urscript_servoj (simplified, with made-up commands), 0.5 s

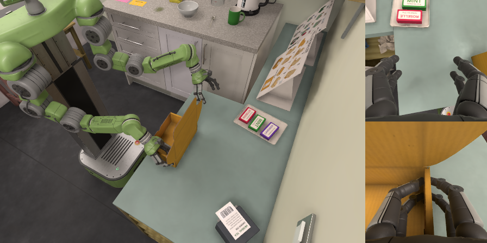R joints -15 -25 72 58 2 -69 124, 642 -108 36, 76 -5 -65, 0 -100 8, 2, tips 19 -8 145, 18 10 146, -18 9 145, -18 -10 145. L joints 18 -5 73 49 49 -104 98, 645 307 99, 56 -11 -82, -18 -98 0, 111, tips 18 64 146, 18 -64 146, -18 -63 147, -18 64 147. Torso joints 584. Base. Camera 940 -464 976, -31 50 -81, 88 48 -4
right: servoj([-0.2659, -0.4286, 1.2619, 1.0150, 0.0423, -1.2042, 2.1711])
right: rq_move(250)
right: set_thumb([0.019, -0.008, 0.145])
right: set_index([0.018, 0.010, 0.146])
right: set_middle([-0.018, 0.009, 0.145])
right: set_ring([-0.018, -0.010, 0.145])
left: servoj([0.3128, -0.0787, 1.2740, 0.8629, 0.8546, -1.8232, 1.7101])
left: rq_move(30)
left: set_thumb([0.018, 0.064, 0.146])
left: set_index([0.018, -0.064, 0.146])
left: set_middle([-0.018, -0.063, 0.147])
left: set_ring([-0.018, 0.064, 0.147])
set_torso([0.584])
set_base([0.000, 0.000, 0.0000])

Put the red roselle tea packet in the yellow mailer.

right: servoj([-0.2633, -0.4134, 1.2546, 1.0013, 0.0438, -1.2004, 2.1680])
right: rq_move(255)
right: set_thumb([0.019, 0.024, 0.123])
right: set_index([0.018, -0.036, 0.109])
right: set_middle([-0.018, -0.035, 0.110])
right: set_ring([-0.018, 0.034, 0.112])
left: servoj([0.3103, -0.0616, 1.2607, 0.8497, 0.8493, -1.8160, 1.7070])
left: set_thumb([0.018, 0.064, 0.147])
left: set_index([0.018, -0.064, 0.147])
left: set_middle([-0.018, -0.064, 0.147])
set_base([0.017, 0.002, 0.0000])
